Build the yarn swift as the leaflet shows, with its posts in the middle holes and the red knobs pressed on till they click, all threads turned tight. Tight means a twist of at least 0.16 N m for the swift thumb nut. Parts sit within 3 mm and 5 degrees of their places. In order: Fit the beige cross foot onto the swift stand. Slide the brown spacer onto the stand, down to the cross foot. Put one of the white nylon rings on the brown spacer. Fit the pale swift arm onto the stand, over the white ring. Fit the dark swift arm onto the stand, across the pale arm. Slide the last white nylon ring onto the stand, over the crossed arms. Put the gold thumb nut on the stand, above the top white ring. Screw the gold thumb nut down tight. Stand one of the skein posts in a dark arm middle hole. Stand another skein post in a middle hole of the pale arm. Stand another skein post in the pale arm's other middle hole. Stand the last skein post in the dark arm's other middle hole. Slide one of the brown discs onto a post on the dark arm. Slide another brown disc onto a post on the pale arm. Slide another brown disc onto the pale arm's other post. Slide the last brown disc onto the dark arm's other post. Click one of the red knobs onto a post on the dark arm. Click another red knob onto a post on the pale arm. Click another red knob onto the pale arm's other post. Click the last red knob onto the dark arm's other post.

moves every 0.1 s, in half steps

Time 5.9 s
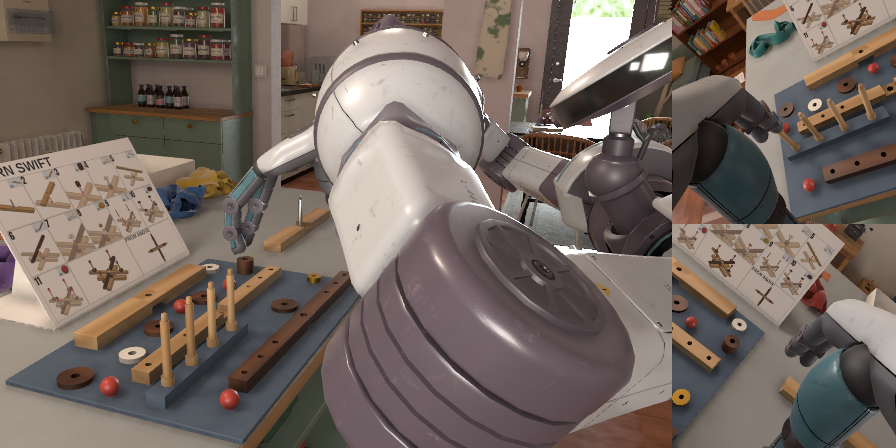C517 R506561566501600500401501517119t521486652i530630654m506630655e609569619 L490562435500600500599500483119t521514652i530370654m506370654e519538318

hold
B498499504
B494496513
B488492527
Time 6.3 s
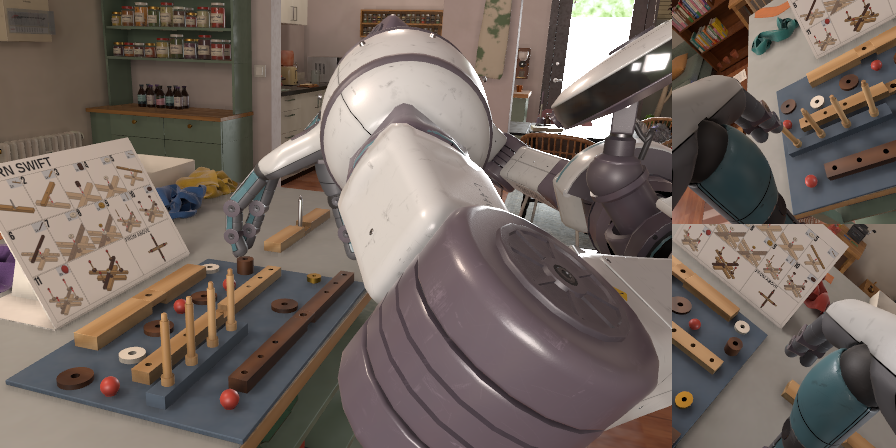C517 R505561564501600500401501515119t521486652i530630654m506630655e608569618 L491562432500600500599500485119t521514652i530370654m506370654e521538317

B483487541
B477483553
B473480563
B470478571
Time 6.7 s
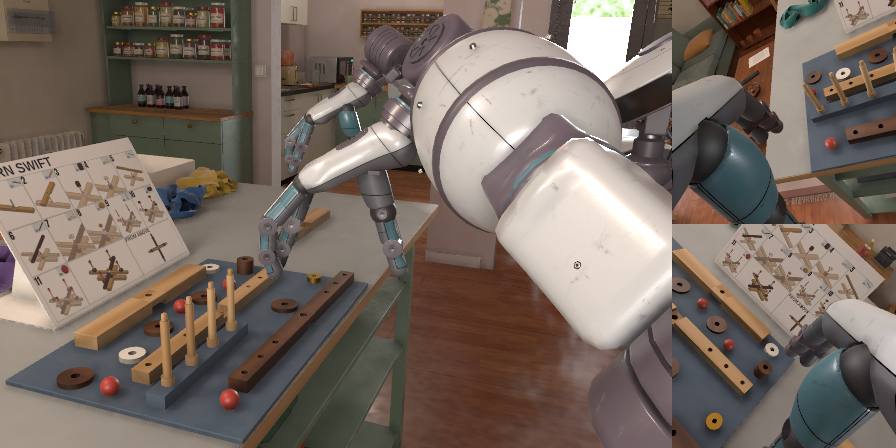C517 R499561547501600500400501499119t521486652i530630654m506630655e593569617 L506562414500600500600500501119t521514652i530370654m506370654e550538306

B468475576
B466474579
B466474580
B467475579
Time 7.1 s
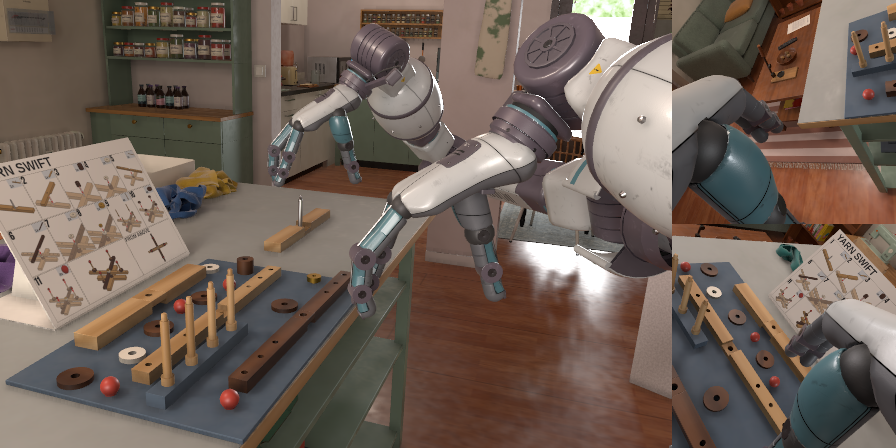C517 R494561521501600500403501477119t521486652i530630654m506630655e570569611 L531562394499600500597501523119t521514652i530370654m506370654e597538298

B469476574
B472479567
B476482557
B480486546
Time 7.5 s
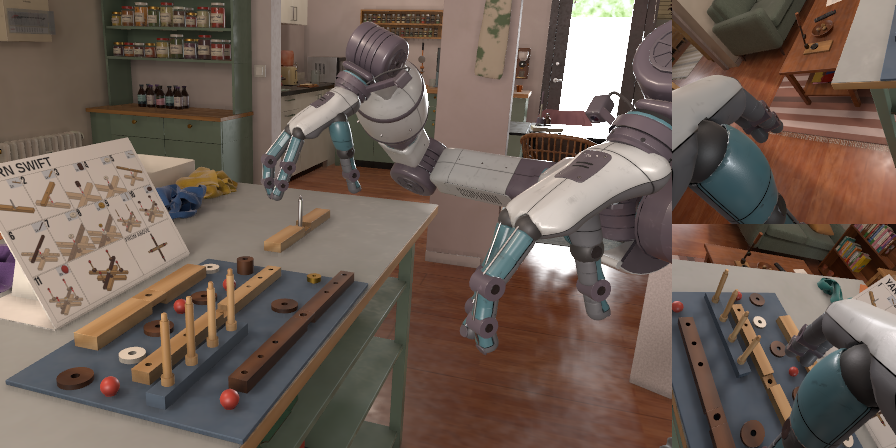C517 R495561500501600501408501460119t521486652i530630654m506630655e552569601 L554562382499600500592501540119t521514652i530370654m506370654e639538299

B485489534
B491494520
hold
hold
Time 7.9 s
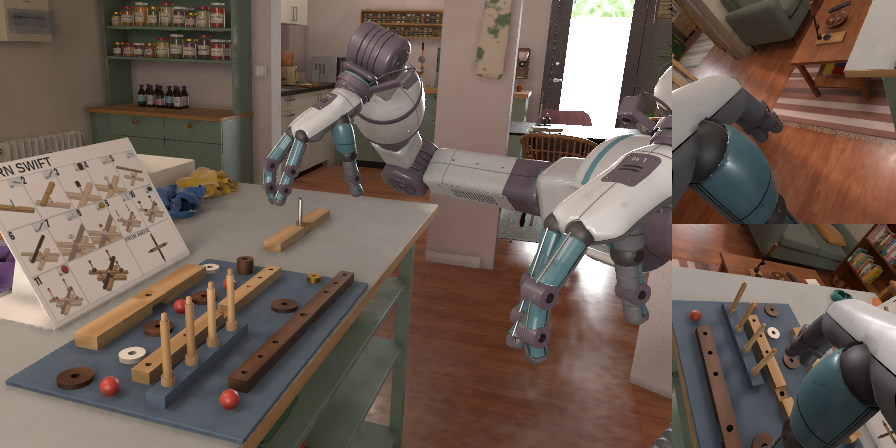C517 R495561495501600501411501455119t521486652i530630654m506630655e546569597 L560562379499600500589501545119t521514652i530370654m506370654e653538302

hold
hold
hold
hold
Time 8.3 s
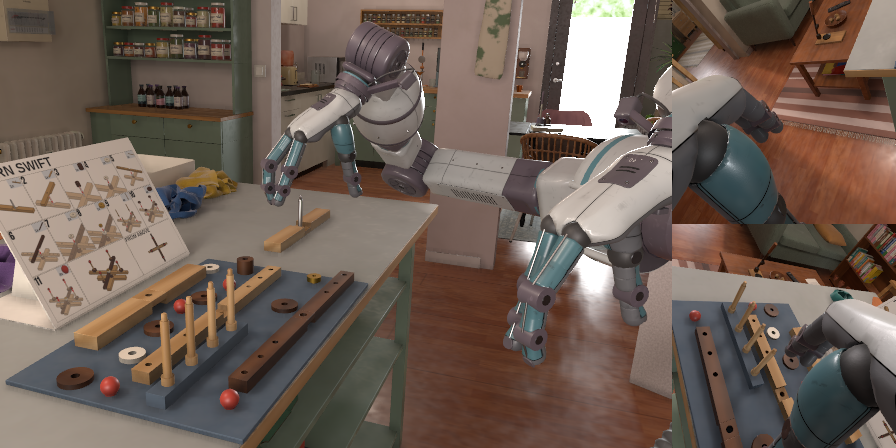C517 R495561495501600500411501455119t521486652i530630654m506630655e547569598 L560562379500600500590500545119t521514652i530370654m506370654e652538302

hold
R497502496498502499500
R497502494495502497500
R495500488493504496500
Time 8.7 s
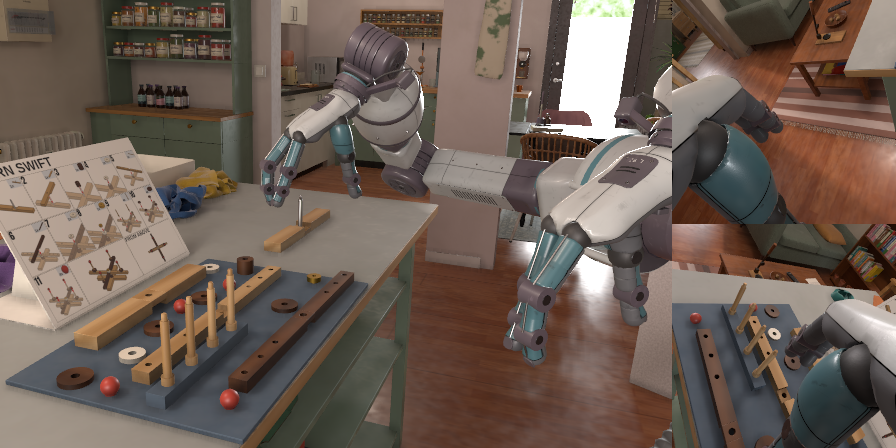C517 R495561494502600498410501456119t521486652i530630654m506630655e547569598 L560562379500600500590500545119t521514652i530370654m506370654e653538302

R494500485489506494500
R493500480486508492500e498500499
R489500478482508490500e500498500
R487498474480510491500e500498500
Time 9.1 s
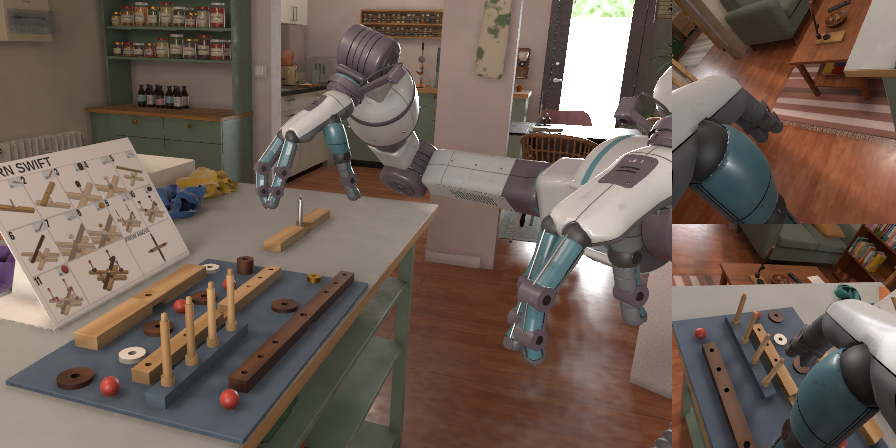C517 R493561489507599488408502461119t521486652i530630654m506630655e546569597 L560562379500600500590500545119t521514652i530370654m506370654e653538302

R485500469477512488500e498502499
R484500466474516486500e500500500
R481498464473518483500e498500499
R479496463469518481500e497498496
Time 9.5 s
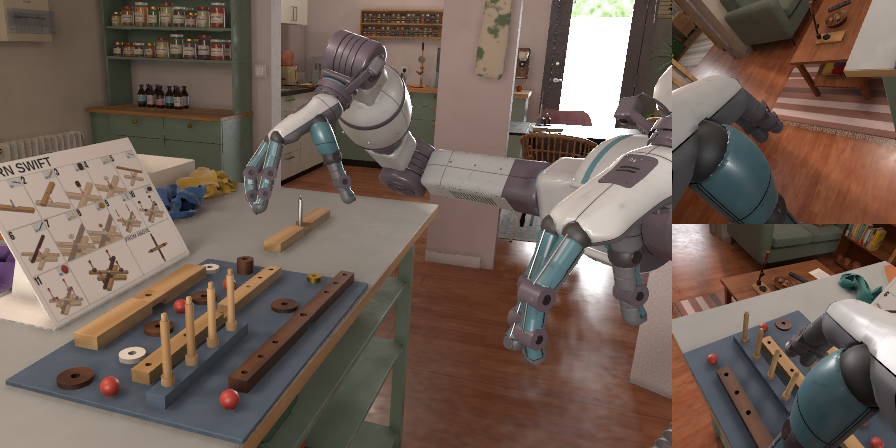C517 R490560481515594469404506471119t521486652i530630654m506630655e545570596 L560562379500600500590500545119t521514652i530370654m506370654e653538302

R476494460466520479500e497500496
R473492458464522478500e498504499
R469490456462524474500e496502495
R467488457459526471500e496504495
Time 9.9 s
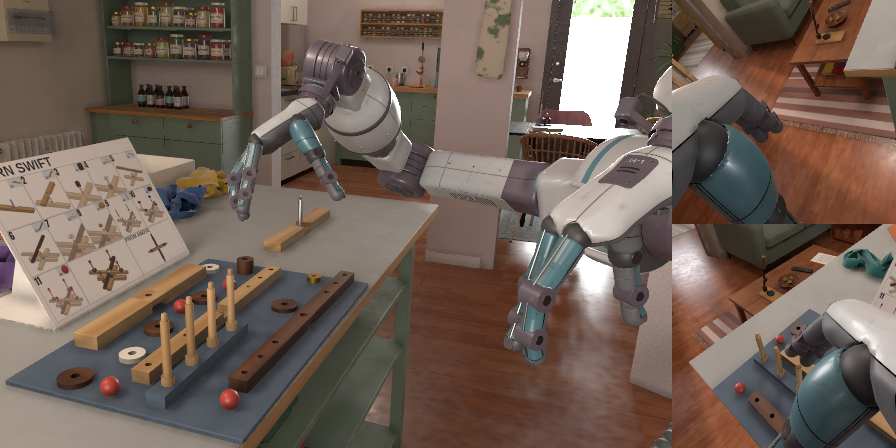C517 R485558471523580444403517484119t521486652i530630654m506630655e544570595 L560562379500600500590500545119t521514652i530370654m506370654e653538302

R461484458458528468500e496502495
R458484461457530465500e496502495
R452482462455532462500e493502492
R446482466454532459500e496502495
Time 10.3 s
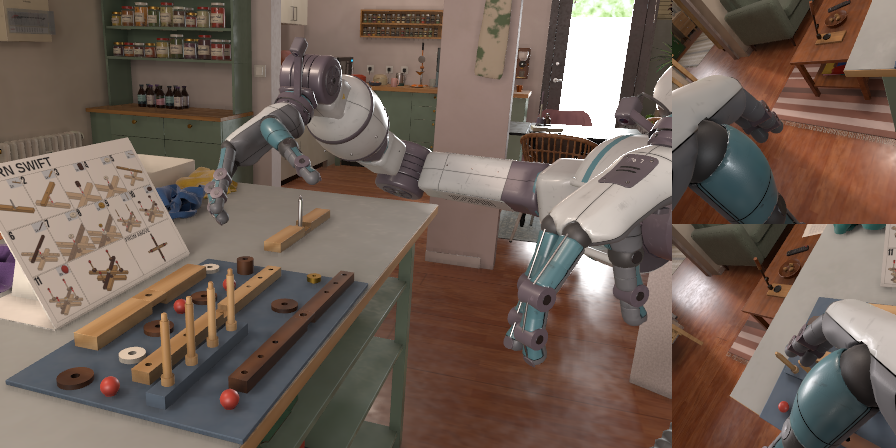C517 R476553462526552419408539496119t521486652i530630654m506630655e542571593 L560562379500600500590500545119t521514652i530370654m506370654e653538302

R441480470453534456500e496502495
R436478476451536453500e496502495
R429480480450536450500e496504495
R424482486448536449500e493502492
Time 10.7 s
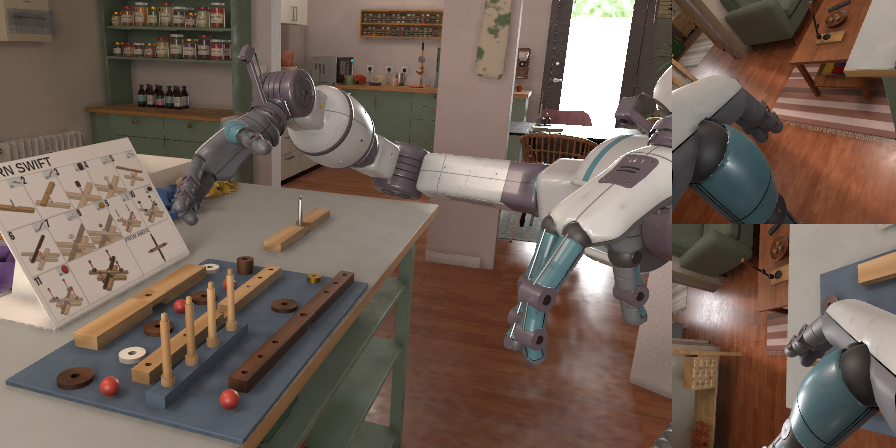C517 R461547456515513402426567498119t521486652i530630654m506630655e541571591 L560562379500600500590500545119t521514652i530370654m506370654e653538302

R417484493447538446500e493502492
R412486502447538443500e493506492
R408488509443538442500e493504492
R406484515437536440500e493500492
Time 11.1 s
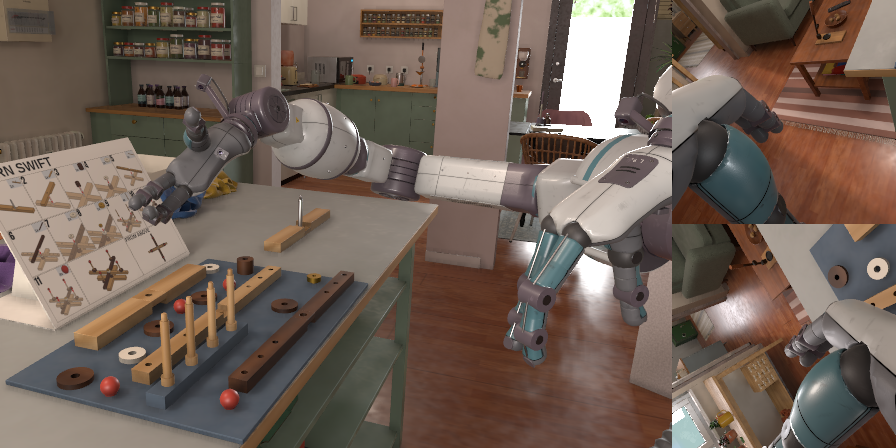C517 R442543457486474404455588483119t521486652i530630654m506630654e539572589 L560562379500600500590500545119t521514652i530370654m506370654e653538302

R410474519430534444500e496496495
R425458521429528455500e496494495
R443444521431524467500e496494495
R456436526434522475500e498490499
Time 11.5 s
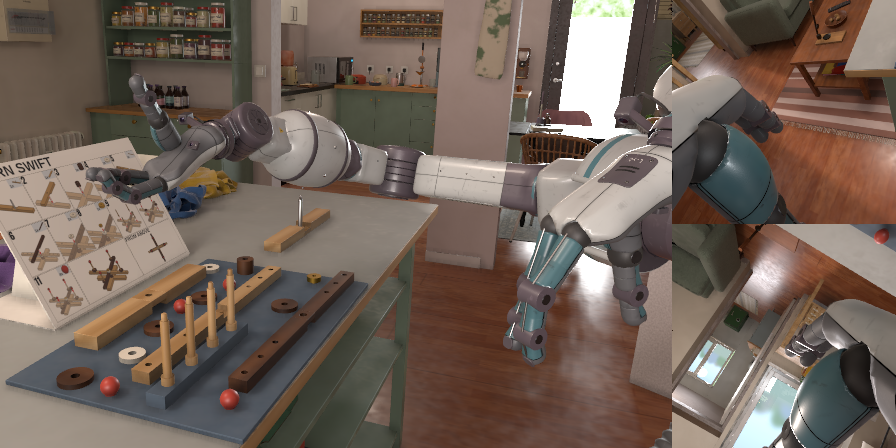C517 R426532463458441431475581447119t521486652i530630654m506630654e537571587 L560562379500600500590500545119t521514652i530370654m506370654e653538302

R463440534437522477500e498492499
R461446547437522477500e503492504
R458458557436524479500e498488499
R455472566439526478500e498488499
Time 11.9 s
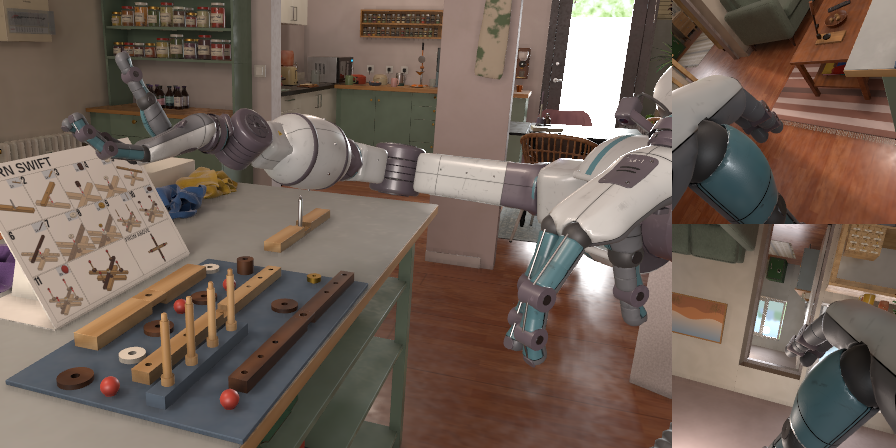C517 R416521474439427470475554420119t521486652i530630654m506630654e537569587 L560562379500600500590500545119t521514652i530370654m506370654e653538302

R454484573440528476500
R455492578439528474500
R457498575435528469500
R461498563432524465500e486490483
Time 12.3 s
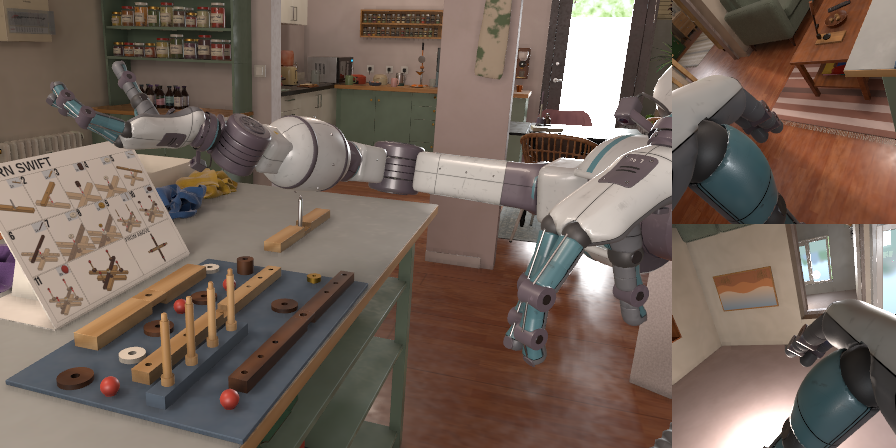C517 R406520492423437514466522408119t521486652i530630654m506630654e537568587 L560562379500600500590500545119t521514652i530370654m506370654e653538302

R465496543432518463500e481484476
R474494522433512464500
R481500506437508461500
R487508495441506461500
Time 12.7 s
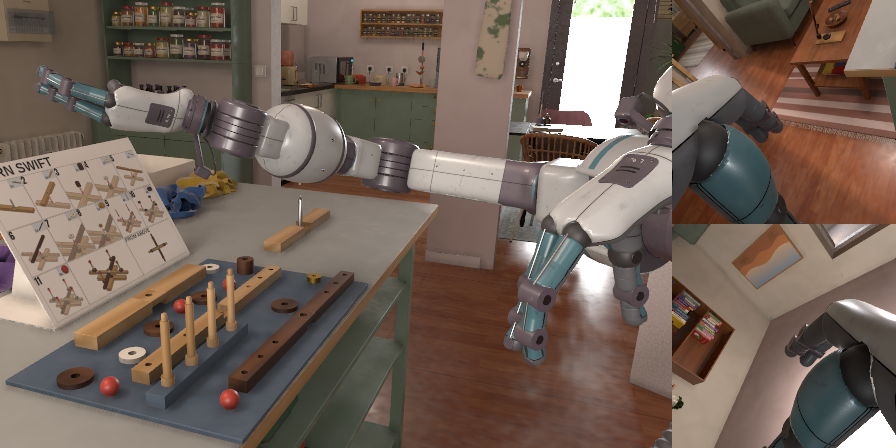C517 R400522498413472542460489409119t521486652i530630654m506630654e532566581 L560562379500600500590500545119t521514652i530370654m506370654e653538302

R491514488444506460500
R495524484445506459500
R498532483444508456500e477488462
R498544487439512453500e477484462
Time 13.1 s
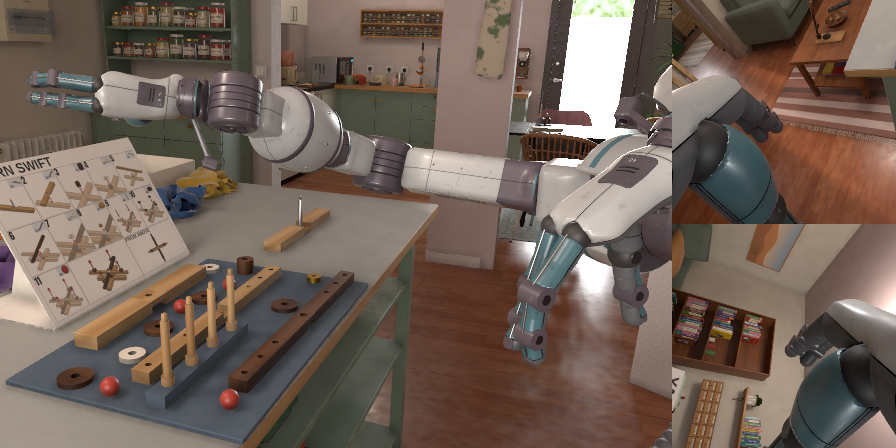C517 R399529495414517548449468420119t521486652i530630654m506630654e527565574 L560562379500600500590500545119t521514652i530370654m506370654e653538302

R497554496432518449500e479486463
R499562506431526451500e481494464
R501558510435530456500e481490464
R506556510441534459500e485496469
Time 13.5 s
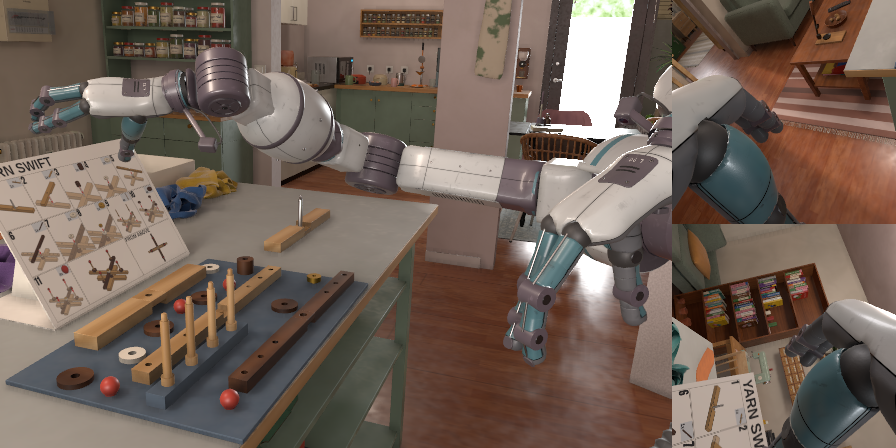C517 R400544496436564543424457451119t521486652i530630654m506630654e524562567 L560562379500600500590500545119t521514652i530370654m506370654e653538302

R509550509447534464500e486494472
R513544505452534467500e488496473
R517540502457534470500e490496476
R519536499461532472500e488494475
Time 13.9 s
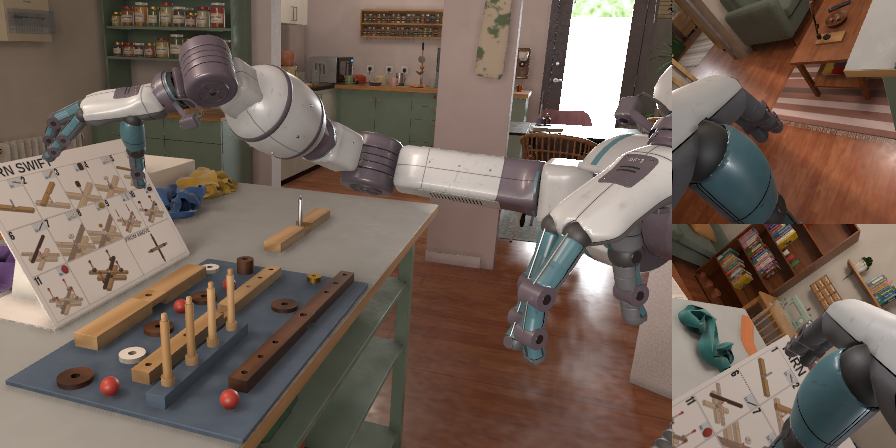C517 R404554496462588529407466485119t521486652i530630654m506630654e521562562 L560562379500600500590500545119t521514652i530370654m506370654e653538302

R518532496465530472500e490494476
R518528496470528475500e488492475
R521524495474528477500e491492479
R521522495477526479500
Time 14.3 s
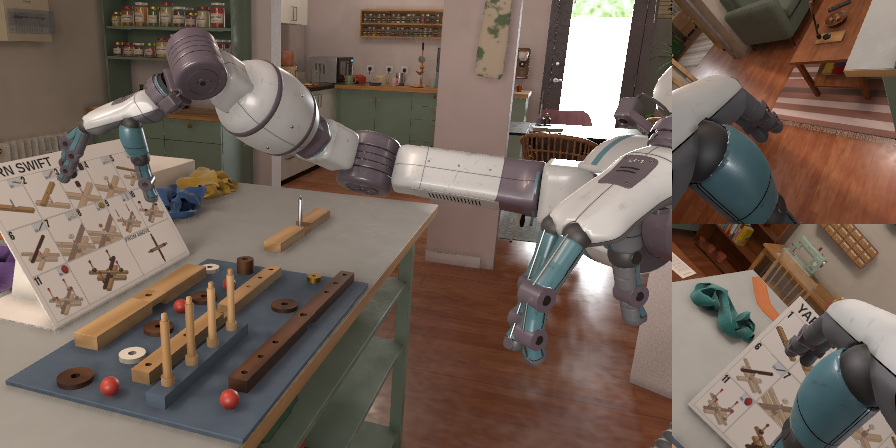C517 R409560495483598514402482510119t521486652i530630654m506630654e519561558 L560562379500600500590500545119t521514652i530370654m506370654e652538302

R519516494480522482500
R516514495484520484500
R515512494487516486500
R512508495491514488500e497494489
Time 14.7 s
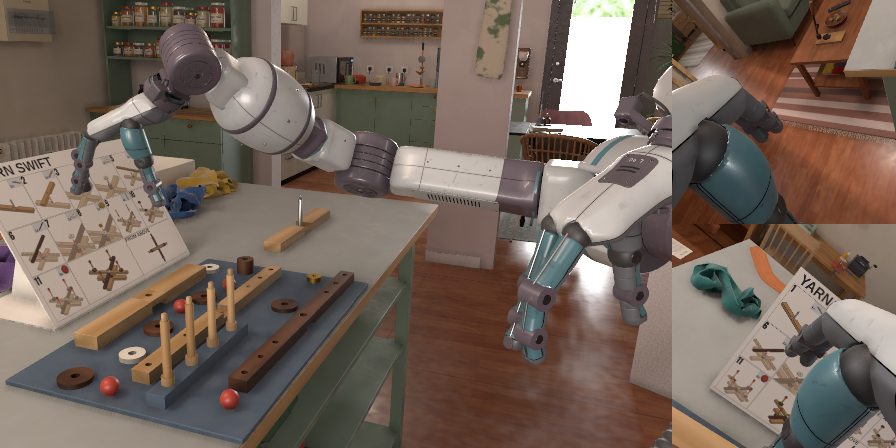C517 R413563493495600504403494524119t521486652i530630654m506630654e518561555 L560562379500600500590500545119t521514652i530370654m506370654e652538302

R511508497492512489500e500492496
R510504499493510492500
R505502498
hold
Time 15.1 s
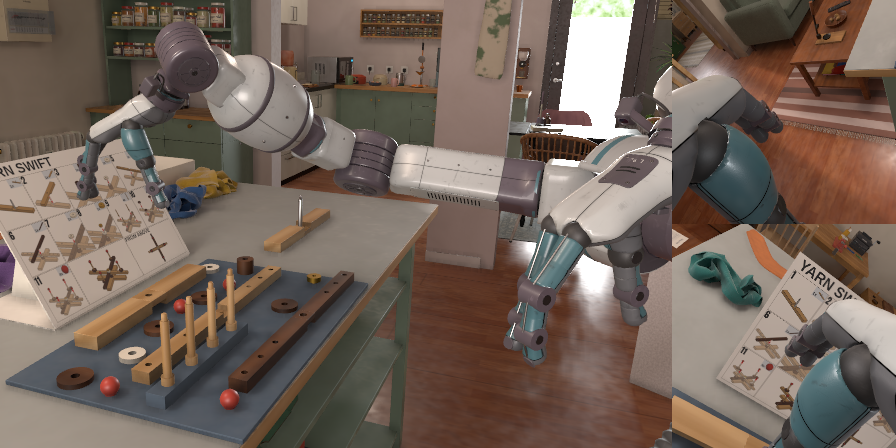C517 R415564492500600500404500529119t521486652i530630654m506630654e518560554 L560562379500600500590500545119t521514652i530370654m506370654e653538302

hold
R500526500t500503501i500497501m500497500
R500554500t500506501i500494501m500493500
R500584500t500509501i500491501m500490500
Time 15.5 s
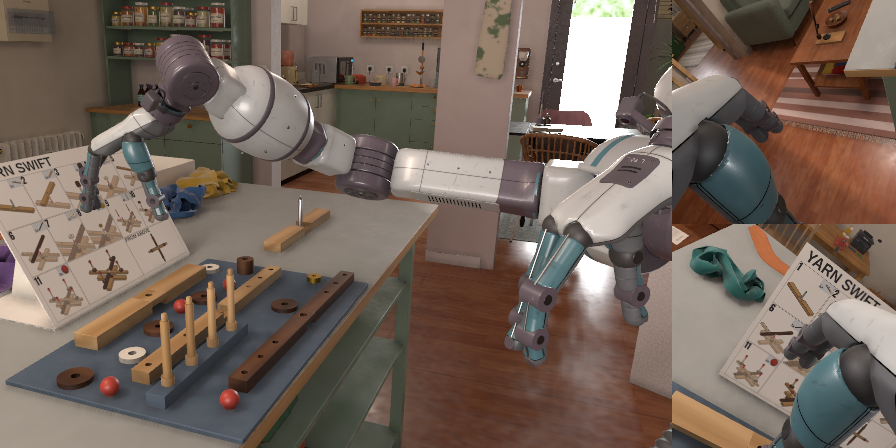C517 R415571492499600500404499529113t522491653i530624655m506625654e518563555 L560562379500600500590500545119t521514652i530370654m506370654e653538302

R498594499498500499500t500510500i500490500m500490500
R500602500t500510500i500490500m500490500e510540524
R500602500t500510500i500490500m500490500e509536521
R500598500500502500500t500511500i500490500m500489500e512538520
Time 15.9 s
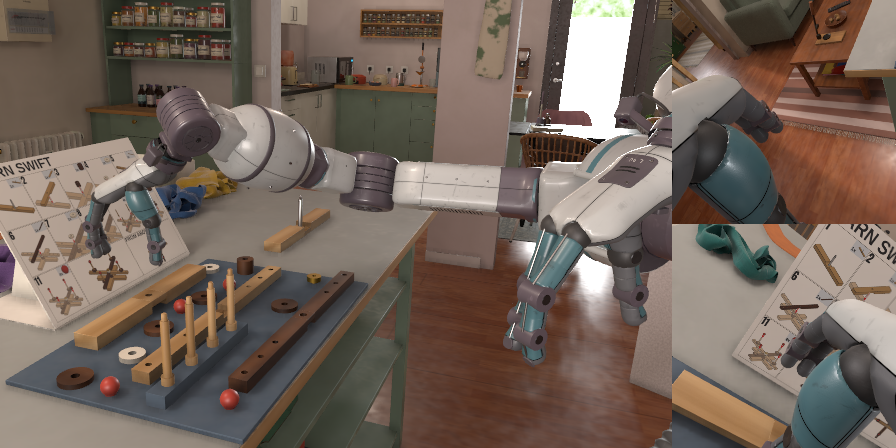C517 R415591492500600500404500530087t522504653i530611655m506612654e520571559 L560562379500600500590500545119t521514652i530370654m506370654e653538302

R501592498t500511500i500490500m500489500e508536514
R500576500t500511500i500490500m500489500e506528510
R500558500t500511500i500489500m500489500e505522507
R500532500t500499500i500500499m500499500e503512504
